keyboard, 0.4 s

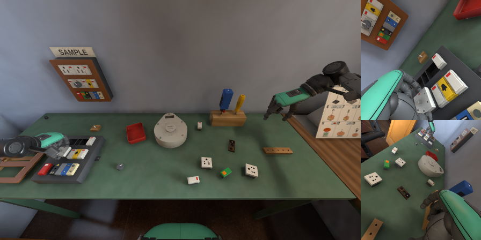R 421 365 388, 2 100 -2, -100 2 9, 43, tips 15 7 125, 15 87 125, 7 44 74, -10 40 66, -22 39 59. L -519 467 286, -26 97 2, 0 2 -100, 26, tips 15 -18 124, 15 -72 125, 6 -45 63, -10 -43 56, -22 -41 51. Base. Head 0 38. Camera 536, 0 70 72, 100 0 0

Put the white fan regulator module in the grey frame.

R> x1 L> f2 x15
